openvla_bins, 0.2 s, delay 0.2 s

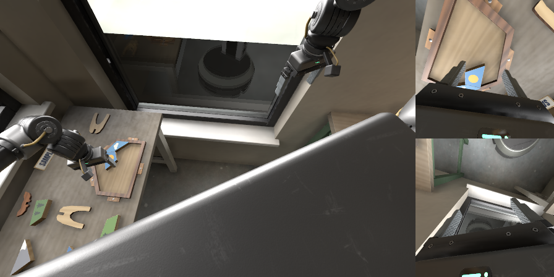R 274 -167 598, 0 47 88, -92 36 -19, 110. L -420 114 753, 0 47 89, -96 24 -13, 82. Base. Camera 777, 0 -47 -88

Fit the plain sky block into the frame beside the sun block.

128 128 128 128 128 128 255 123 166 108 127 134 141 191 128 128 128
